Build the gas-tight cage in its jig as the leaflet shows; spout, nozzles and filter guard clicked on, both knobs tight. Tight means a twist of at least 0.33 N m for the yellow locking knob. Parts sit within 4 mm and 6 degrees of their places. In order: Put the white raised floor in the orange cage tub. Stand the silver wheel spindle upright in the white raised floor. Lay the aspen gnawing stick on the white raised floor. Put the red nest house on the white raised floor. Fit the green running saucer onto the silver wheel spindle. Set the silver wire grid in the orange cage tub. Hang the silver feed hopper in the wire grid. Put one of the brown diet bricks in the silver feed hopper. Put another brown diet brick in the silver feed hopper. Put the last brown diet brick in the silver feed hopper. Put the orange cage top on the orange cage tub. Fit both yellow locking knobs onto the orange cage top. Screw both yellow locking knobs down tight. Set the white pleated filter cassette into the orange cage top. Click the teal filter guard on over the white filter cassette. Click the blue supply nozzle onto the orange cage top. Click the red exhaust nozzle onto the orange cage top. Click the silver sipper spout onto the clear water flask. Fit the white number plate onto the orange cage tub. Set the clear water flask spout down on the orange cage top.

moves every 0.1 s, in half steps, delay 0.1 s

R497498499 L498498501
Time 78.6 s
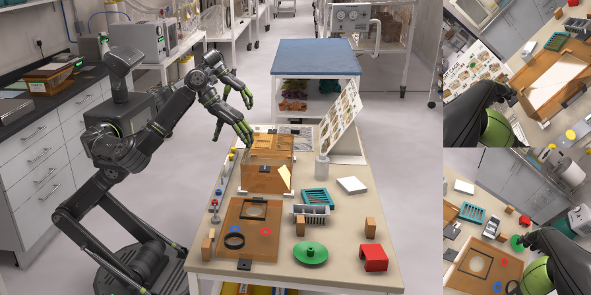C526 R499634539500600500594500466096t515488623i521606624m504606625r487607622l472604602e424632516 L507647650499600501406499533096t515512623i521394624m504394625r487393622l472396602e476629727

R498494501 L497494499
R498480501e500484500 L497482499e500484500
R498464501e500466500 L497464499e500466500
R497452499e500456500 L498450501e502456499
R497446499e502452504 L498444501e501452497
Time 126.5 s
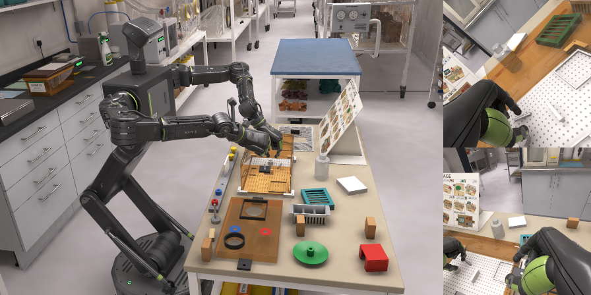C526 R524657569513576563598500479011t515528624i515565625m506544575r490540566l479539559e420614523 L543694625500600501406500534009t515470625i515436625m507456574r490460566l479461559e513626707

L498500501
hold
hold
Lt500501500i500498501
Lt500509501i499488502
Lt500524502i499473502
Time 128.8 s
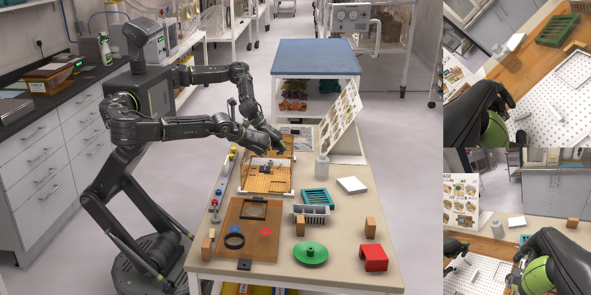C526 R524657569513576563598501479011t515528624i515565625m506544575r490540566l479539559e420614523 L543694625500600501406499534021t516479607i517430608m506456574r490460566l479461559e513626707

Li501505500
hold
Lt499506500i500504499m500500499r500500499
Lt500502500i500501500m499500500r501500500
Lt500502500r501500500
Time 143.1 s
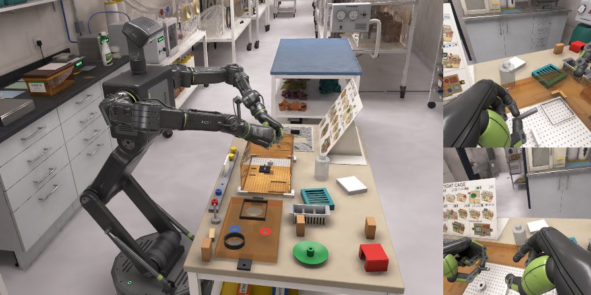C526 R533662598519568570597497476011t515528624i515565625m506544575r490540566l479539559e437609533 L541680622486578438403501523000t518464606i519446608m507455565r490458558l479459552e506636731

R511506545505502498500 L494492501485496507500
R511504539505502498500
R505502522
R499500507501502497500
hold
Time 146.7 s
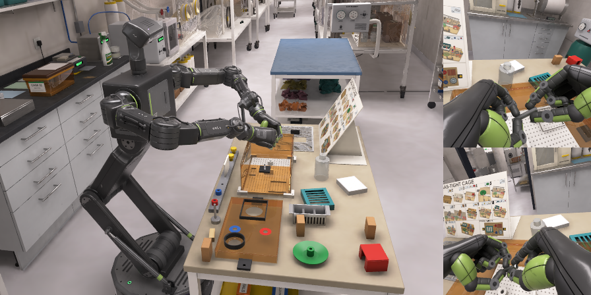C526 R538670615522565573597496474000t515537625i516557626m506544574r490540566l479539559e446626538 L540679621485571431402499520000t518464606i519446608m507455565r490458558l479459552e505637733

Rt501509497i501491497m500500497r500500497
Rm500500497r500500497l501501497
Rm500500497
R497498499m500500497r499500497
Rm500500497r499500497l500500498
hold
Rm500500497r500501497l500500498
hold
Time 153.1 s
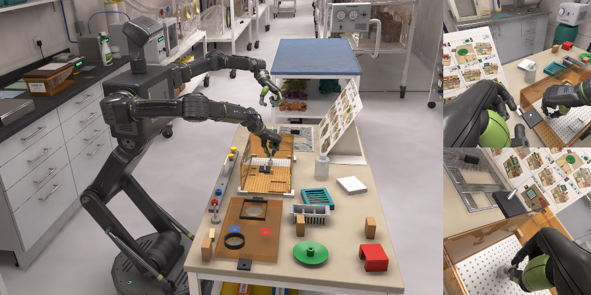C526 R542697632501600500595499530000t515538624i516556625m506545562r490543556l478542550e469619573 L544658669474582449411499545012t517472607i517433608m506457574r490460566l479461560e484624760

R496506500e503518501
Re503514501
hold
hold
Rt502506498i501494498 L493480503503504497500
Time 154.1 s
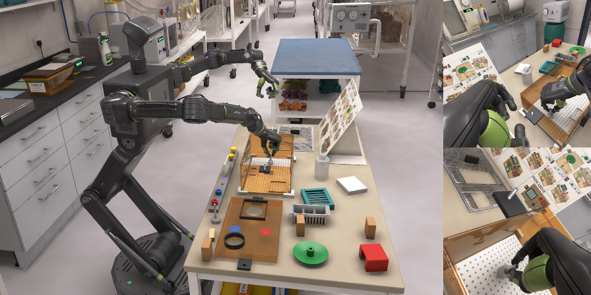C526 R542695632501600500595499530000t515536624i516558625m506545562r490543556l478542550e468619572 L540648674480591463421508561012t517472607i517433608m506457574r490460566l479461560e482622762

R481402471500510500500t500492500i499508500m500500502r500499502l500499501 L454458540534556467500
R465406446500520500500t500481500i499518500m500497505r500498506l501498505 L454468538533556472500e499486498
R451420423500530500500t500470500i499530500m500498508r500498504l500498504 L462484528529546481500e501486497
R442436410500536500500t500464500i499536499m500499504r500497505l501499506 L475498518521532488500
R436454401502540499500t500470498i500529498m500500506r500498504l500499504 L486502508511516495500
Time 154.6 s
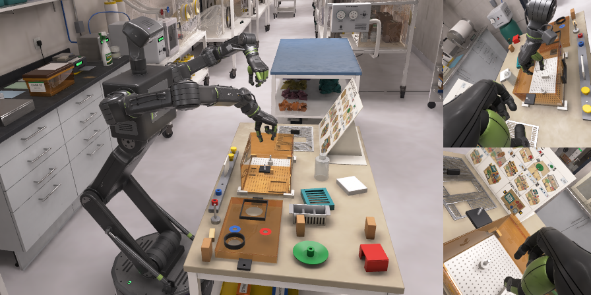C526 R535672623502600500599498517027t515518625i515577626m506543567r490541560l478540554e461603562 L530638685498600496461503592012t517472607i517433608m506457574r490460566l479461560e480619763

R434466396502542499500m500500505l501500504e438460435
R432478392500544500500i501506499l500500502e436468439
R430486393500544500500r500500502l500500502e435480442
R430498393502544499500r500501501e435492442
R430510393502544499500r500501501e435502443
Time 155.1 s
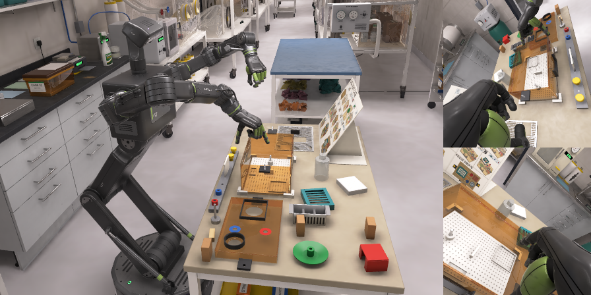C526 R518664595504600500598496479070t515488623i515605624m506543574r490539564l479539559e443593545 L528639687499600500468500595012t517472607i517433608m506457574r490460566l479461560e480619763

R433526394500542500500r500501501e440514448
R436544400500540500500e447526454
R446568417500534500500e462536460 L497498499
R458584435500526500500e481556467
R475574463500514500500e493564475
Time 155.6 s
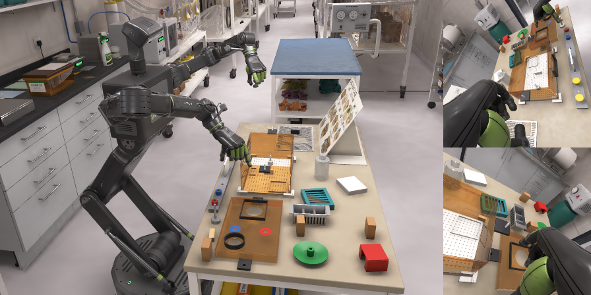C526 R501673569505600500583496445070t515488623i515604624m506543574r490540566l478539560e428598531 L528639687499600500468500595012t517472607i517433608m506457574r490460566l479461560e480619763

R486554484500506500500
R494526496
hold
R498498501
hold
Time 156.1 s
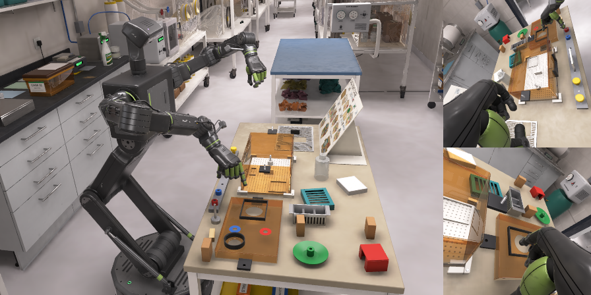C526 R498685564505600500579496439070t515488623i515604624m506543574r490540566l478539560e427608528 L528639687499600500468499595012t517472607i517433608m506457574r490460566l479461560e480619763

hold
hold
R499500498
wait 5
Ri501502500m499500507r500499502
Ri503502500m498508528r499499518l501498508
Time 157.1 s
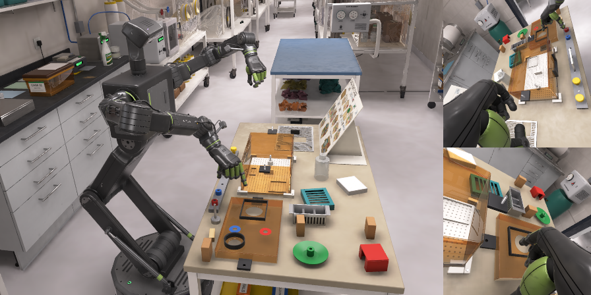C526 R498685564505600500579496439070t515488623i515604624m506543574r490540566l478539560e427608528 L528639687499600500468499595012t517472607i517433608m506457574r490460566l479461560e480619763

Ri505501500m498535546r498515543l500504532
Ri505500500m498559542r496546553l496532547
Rm499554523r498561538l492561535
Rm501530505r499549514l493559512
Rm500512500r500528500l498533497
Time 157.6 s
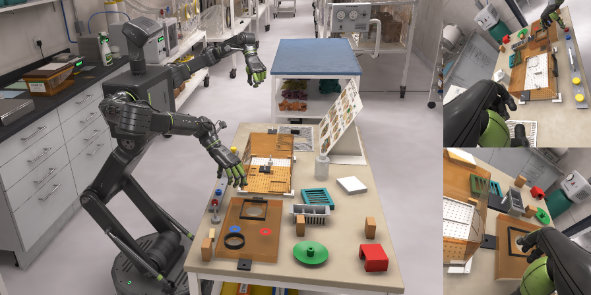C526 R498685564505600500579496439096t515488623i521602626m504599626r487588624l473580609e427608528 L528639687499600500468499595012t517472607i517433608m506457574r490460566l479461560e480619763

Rm500505500r500513498l500512496
hold
Rl500504498
Rl500503498
R496494495500502500500t500515502i500495500m500492500r500492500l500496502
R492482486500508500500t500518502i500491500m500488500r500488500l500493504
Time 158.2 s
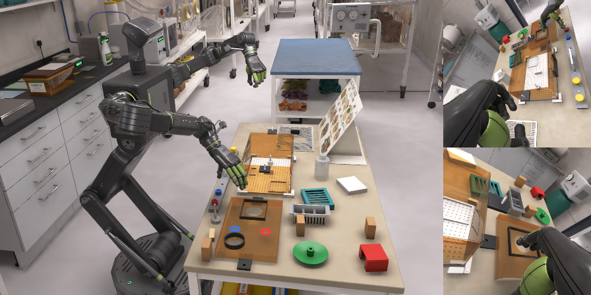C526 R498685564505600500579496439096t515488623i521601626m504606625r487607622l472603603e427608528 L528639687499600500468499595012t517472607i517433608m506457574r490460566l479461560e480619763

R485470467502518499500t500516501m500488500r500489500
R473466433504536498500t500505500m500488500r500489500l501494503
R460472404503552497500t500504500i500494499m500495500r500490500l501491503e445496479
R452488388503562497500i500498500m500495500r500496500l501494502e445504479
R450504382504566498500i500497500m500496500r500496500l500497501e446522478
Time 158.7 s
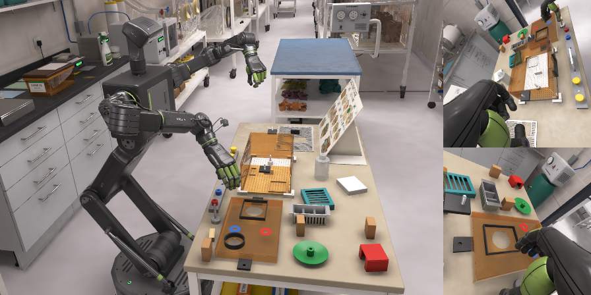C526 R493679551506600500561496421070t515505624i521591626m504590625r487590622l472593608e418607524 L528639687499600500468500595012t517472607i517433608m506457574r490460566l479461560e480619763

R450520382504566498500i500501500m500499500l500499500e451542478
R452536388504564498500t500505500i500498500m500499500e462540484
R458556401504556498500t500500499i500497500m500499500e481534491
R466568423504544498500t500503500i500499500m500498500e496530495
R480564456502526499500t500498500i500499500
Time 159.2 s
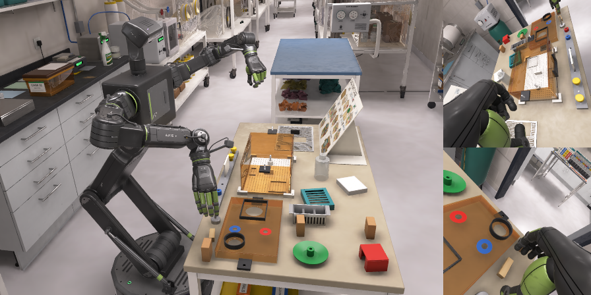C526 R480689519508600500503500400062t515510624i521586626m504587625r487586622l473589609e406616519 L528639687499600500468499595012t517472607i517433608m506457574r490460566l479461560e480619763

R490546483500510500500
R497522497t500498500
R498504501497500499500
hold
hold
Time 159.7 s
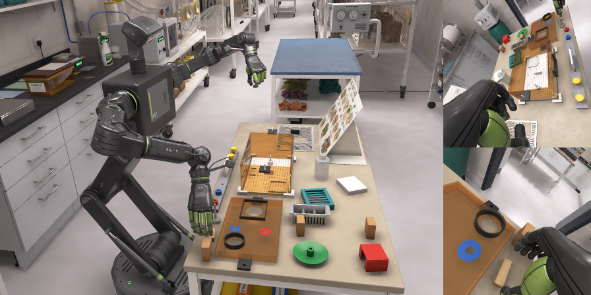C526 R478697515509600500495500400063t515508624i521586626m504586625r487586622l473589609e408619519 L528639687499600500468499595012t517472607i517433608m506457574r490460566l479461560e480619763

hold
R498518501
R499538503
R498540501
R498530501
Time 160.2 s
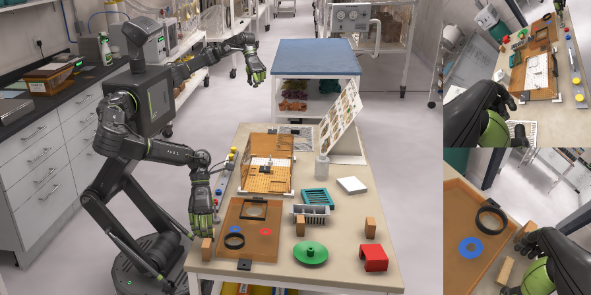C526 R478702515509600500495500400063t515508624i521586626m504586625r487586622l473589609e409621519 L528639687499600500468499595012t517472607i517433608m506457574r490460566l479461560e480619763

R498516501
hold
hold
Rt500506500i500496500m500494500r500494500l500493500
Rt500512500i500490500m500488500r500488500l500488500
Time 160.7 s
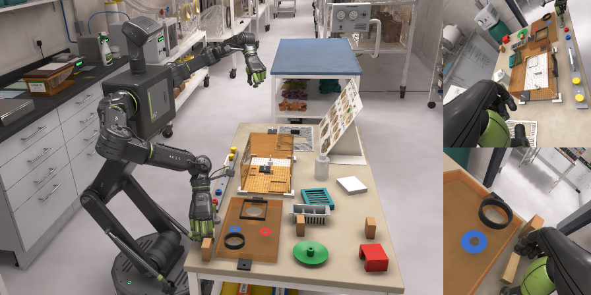C526 R478706515509600500495500400063t515508624i521586626m504586625r487586622l473589609e410623520 L528639687499600500468499595012t517472607i517433608m506457574r490460566l479461560e480619763

Ri500490500
Rt500504500i500496500m500495500r500495500
Rt500499500r500496500l500496500
Rt500503499i500497499
Rt501509499i500494499m500499499
Rt501511498i500494499m500498499
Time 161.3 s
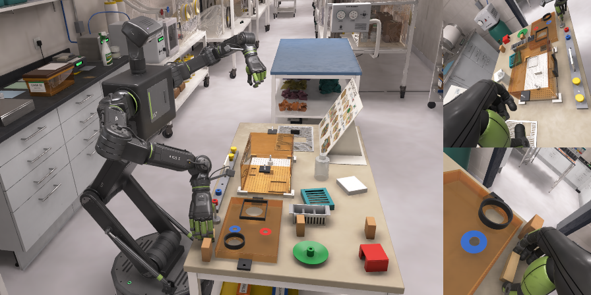C526 R478706515509600500495500400046t515516624i521579626m504575625r487573622l473575609e410623520 L528639687499600500468499595012t517472607i517433608m506457574r490460566l479461560e480619763

Ri500494499
Rt501510499i500491499m500497500r500498500l500498500
hold
Rr500498500
Rt501510499i499489499m500498500r500498500l500498500
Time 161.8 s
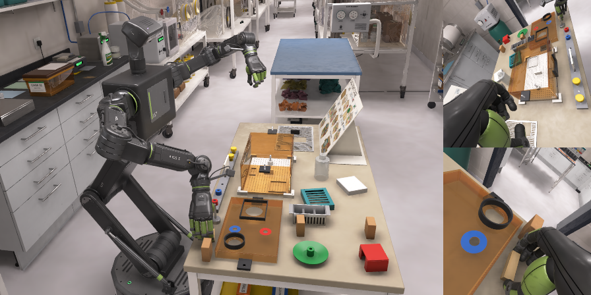C526 R478706515509600500495500400042t515519624i522579625m504572625r487571622l473573609e410623520 L528639687499600500468499595012t517472607i517433608m506457574r490460566l479461560e480619763

hold
hold
R498480501
R498458501t502509499i499491499
R502430505500496500500t502508499i500492499m500501500
R507412516500488500500t502507499i500493499
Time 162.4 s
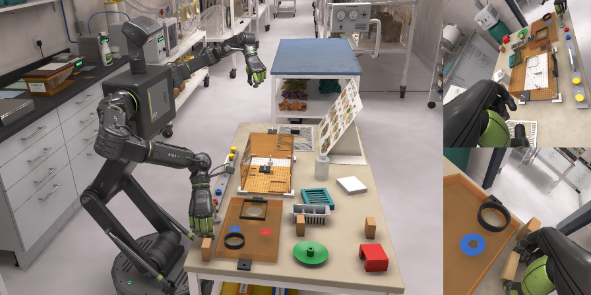C526 R478700515509600500495500400041t515518624i521579626m504570625r487569622l473571609e408620519 L528639687499600500468499595012t517472607i517433608m506457574r490460566l479461560e480619763

R521408541499466503500t501506499
R534414566497444503500e498462505
R543428582495432504500t501508499i499492499
R545440587495428504500t501511498i499491499m500499500
R544450588497426503500t502512498
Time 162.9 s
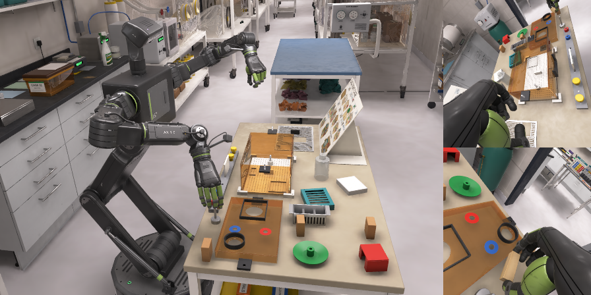C526 R486678531506600500538498408042t515518624i521578625m504571625r487569622l473571609e407612520 L528639687499600500468499595012t517472607i517433608m506457574r490460566l479461560e480619763

R543456586497426503500i500490499r500499500
R543462586500426504500m500499500e522476510
R545466585500426504500e527474512
R545470585499428503500e532480512
R543476586501428502500e538484516
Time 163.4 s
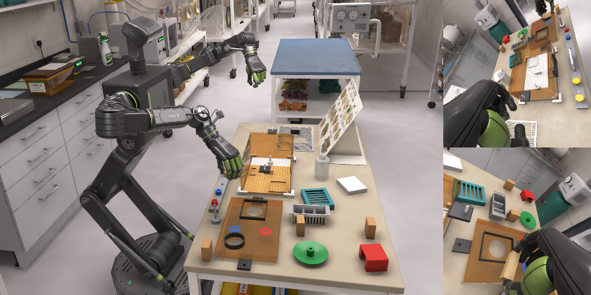C526 R499668554501600500589499454040t516519624i521579626m504570625r487568622l473571609e414606523 L528639687499600500468499595012t517472607i517433608m506457574r490460566l479461560e480619763

R540482581502432504500t501509499i499491499e540490515
R540486574503436503500e542496516
R537490569503440503500m500501500
R533492564503444501500t501508499
R529496561503446501500
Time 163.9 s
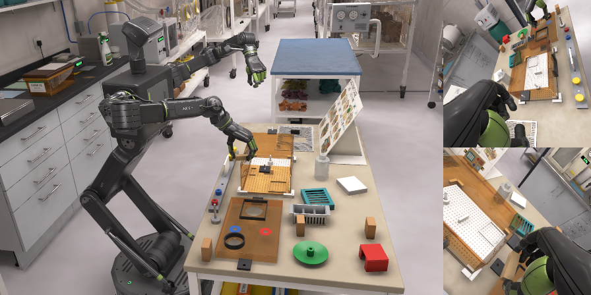C526 R510664575497600501599503513041t515519624i521579626m504570625r487568622l473571609e426604528 L528639687499600500468499595012t517472607i517433608m506457574r490460566l479461560e480619763

R531500559503448501500
R530504557503450503500t501509499
R528506558503450503500i500490499
R528510558503450501500t501510499
R530514557504450500500e559534539
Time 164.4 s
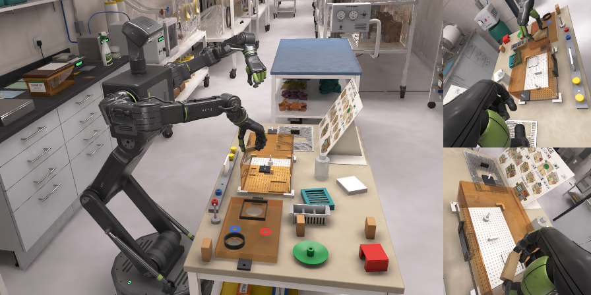C526 R517665589495600501585504553041t515518624i521579626m504571625r487568622l473571609e437609533 L528639687499600500468499595012t517472607i517433608m506457574r490460566l479461560e480619763

R531522559504448500500t501509499i499491499e566540550
R531532559503446501500t501508499i499492499e565548557
R529548559503446503500t501507499e568558568
R529562559505450502500t501506499i500493499e565562576
R525584550504458500500e551566576
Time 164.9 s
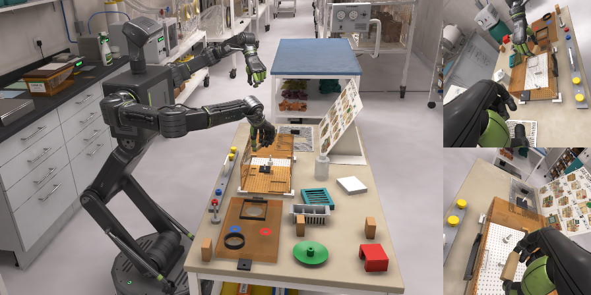C526 R527675607491600502545503589041t515518625i521579626m504571625r487568622l473571609e458624551 L528639687499600500468499595012t517472607i517433608m506457574r490460566l479461560e480619763

R518598536502466499500e541570573
R509582520502480499500t501509499i500492499e523554551
R501556508502492499500t501511498i499491499
R497528499m500499500
R497506499499500498500
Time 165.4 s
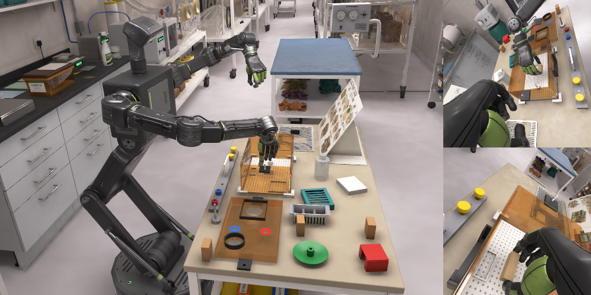C526 R531695614490599502525501597041t515518624i521578625m504571625r487568622l473571609e464637562 L528639687499600500468499595012t517472607i517433608m506457574r490460566l479461560e480619763

hold
R497496499
R496500500
R485508500
R471516504502498499500
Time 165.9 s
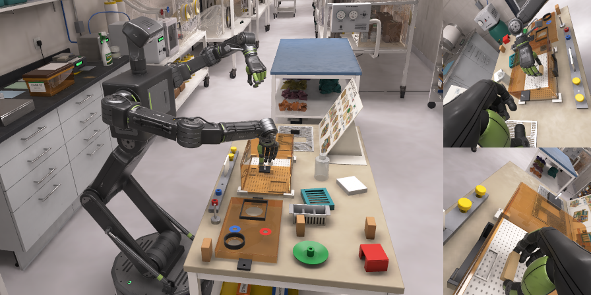C526 R531696615491600501525501597041t515519624i521579626m504570625r487568622l473571609e463637561 L528639687499600500468500595012t517472607i517433608m506457574r490460566l479461560e480619763

R461522506502496499500t501509499i500491499
R459526507502496499500
R469524505
R486518502t501509499m500501500
R494510501t501508499i500492499
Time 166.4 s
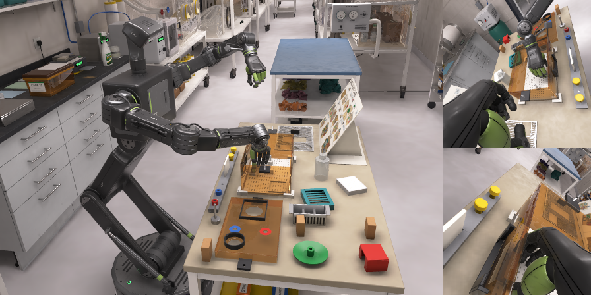C526 R523702616491600502523500597041t515518624i521579626m504570625r487568622l473571609e460641556 L528639687499600500468499595012t517472607i517433608m506457574r490460566l479461560e480619763

hold
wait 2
Rt501510499i499491499
Rm500499500
hold
hold
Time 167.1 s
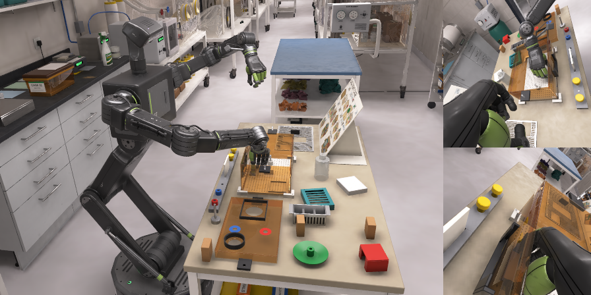C526 R523703616491600502523500597041t515518624i521579626m504570625r487568622l473571609e460641556 L528639687499600500468499595012t517472607i517433608m506457574r490460566l479461560e480619763

Rt501505500i500496500
Rt500500499i501500500m500501500
Rt500498500i500502500m500503500r500502500l500502500
Rt500496500i500504500m500505500r500505500l500505500
Rt500489500i499510500m500514500r500517500l500515500
Rt500491500i500508500r500516500l501512501
Rt500494500i500502500l500511500
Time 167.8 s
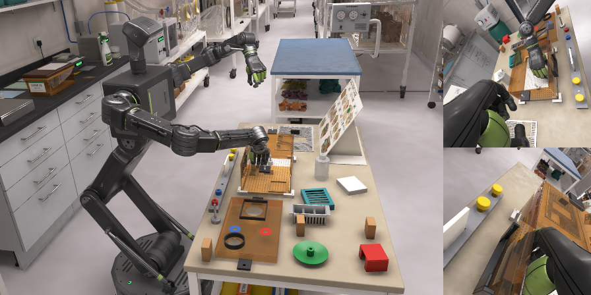C526 R523703616491600502523500597051t515514625i521584626m504576625r487574622l472577609e460641556 L528639687499600500468499595012t517472607i517433608m506457574r490460566l479461560e480619763

hold
R497488499
R497474499
R497448499e507466497
R497418499
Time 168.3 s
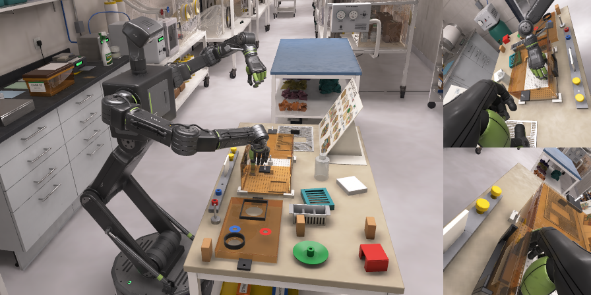C526 R523701616491600502523500597062t515508625i521586626m504585625r487586622l472588609e460640556 L528639687499600500468499595012t517472607i517433608m506457574r490460566l479461560e480619763

R498394496
R494382496m500501501
R483382481498506501500e487434475 Le500500500
R466392454497514499500e465432452
R452406432499522498500e438442429
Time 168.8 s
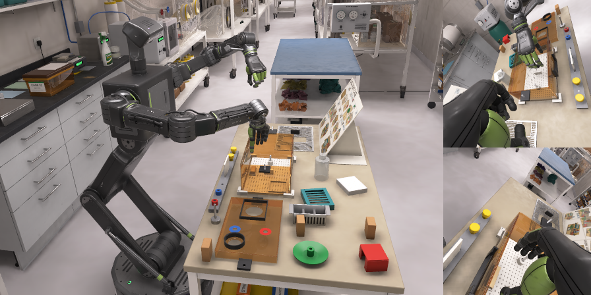C526 R521671614492600501526501596063t515508625i521586626m504586626r487586622l472588609e455621548 L528639687499600500468500595012t517472607i517433608m506457574r490460566l479461560e480619763

R441420417499526498500e425456424
R436428410497528499500e413458427
R434436407497530499500e404468431
R432442406497530499500e399472440
R431448404497530497500
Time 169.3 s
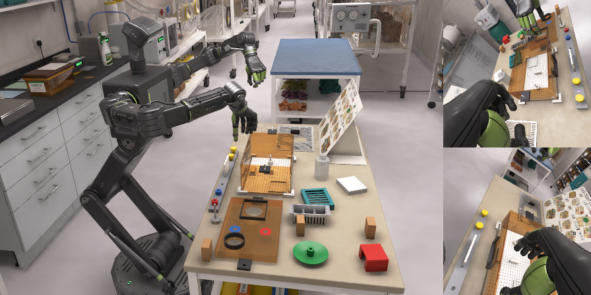C526 R506653593494600501548501588063t515508625i521586626m504586626r487586622l472588609e436612532 L528639687499600500468499595012t517472607i517433608m506457574r490460566l479461560e480619763

R430452402497532497500
R429454400499532498500
R427458399499532498500
R426464397497534499500e393508480
R428470398497534497500e394512488
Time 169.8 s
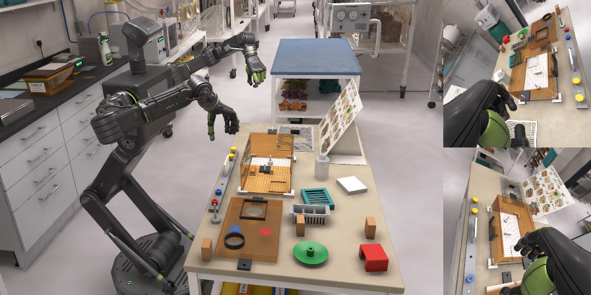C526 R488640567498600501571501570063t515508625i521586626m504586626r487586622l472588609e406611520 L528639687499600500468500595012t517472607i517433608m506457574r490460566l479461560e480619763

R429478400498532496500
R441492417499526498500
R460504444500518500500
R478510470498510501500
R491506491
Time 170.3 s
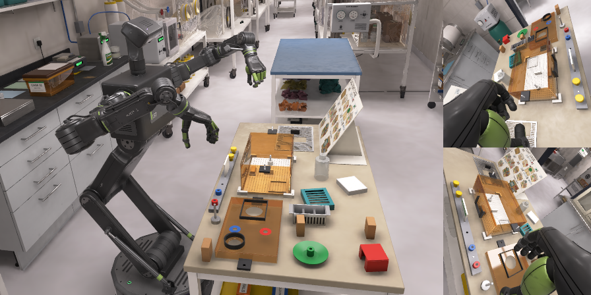C526 R471637544501600501587499549063t515508625i521586626m504586626r487586622l472588609e383616519 L528639687499600500468499595012t517472607i517433608m506457574r490460566l479461560e480619763

hold
hold
R498498501
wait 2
Lt500503504i499496506m500500504r500500501
Lt500513513i499484515m499495522r500502512l500501504
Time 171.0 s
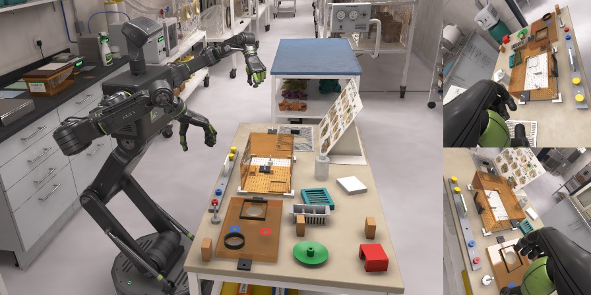C526 R470638542500600500588500547063t515508625i521586626m504586626r487586622l472588609e381617519 L528639687499600500468499595013t517473607i517433608m506457574r490460566l479461560e480619763

Lt501526517i501470517m498473543r498488541l501500525
Lt499532512i502467509m498448545r497461554l497477546
Lt500528504i505478501m499447528r496435542l492443540
Lt497516499i504490498m500465510r499450518l492437518
Lt498507499m500481501r501473501l496461500
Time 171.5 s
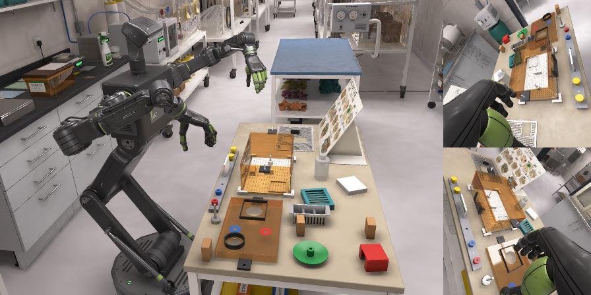C526 R470638542500600500588500547063t515508625i521586626m504586626r487586622l472588609e381617519 L528639687499600500468499595096t517510623i520395624m504403625r487406624l473414609e480619763

Li501499500m500491500r501487498l500485495
Lr500491498l501495498
Ll500495497
Ll500496498 B502497496
B507489486
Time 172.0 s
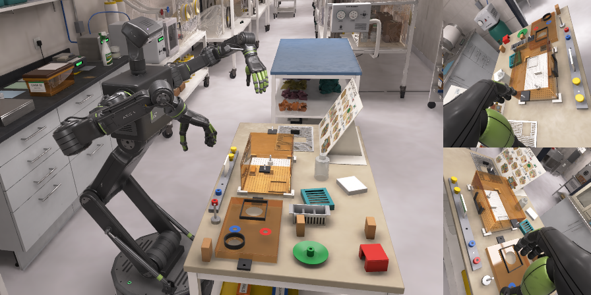C526 R470638542500600500588500547063t515508625i521586626m504586626r487586622l472588609e381617519 L528639686499600500468499595096t515512623i521394624m504394626r487393622l472397603e480619763

B513477472
B519466459
B523458449
B526451441
B528446435
